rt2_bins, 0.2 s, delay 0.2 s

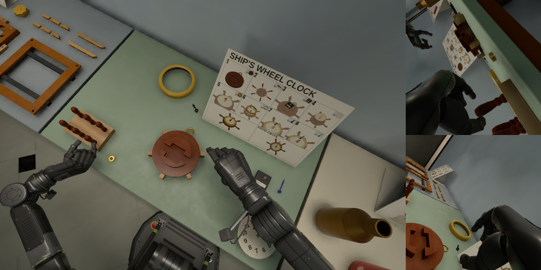R 423 71 205, 28 50 -82, 39 72 58, 29, tips 15 16 124, 15 77 126, 6 44 74, -10 40 66, -22 39 60. L 273 479 84, 93 34 -15, -34 94 0, 22, tips 15 -21 124, 15 -72 125, 6 -44 75, -10 -40 66, -22 -39 60. Base. Camera 285 68 788, 30 11 -95, 49 -87 6

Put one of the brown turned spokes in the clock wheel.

0 128 128 128 128 128 128 178 128 128 128 128 128 128 128 128 128 128 128 128 128 128 128 133 129 126 127 127 128 197 128 128 128 128 128 128 128 128 128 128 128 128 128 128 128 128 128 128
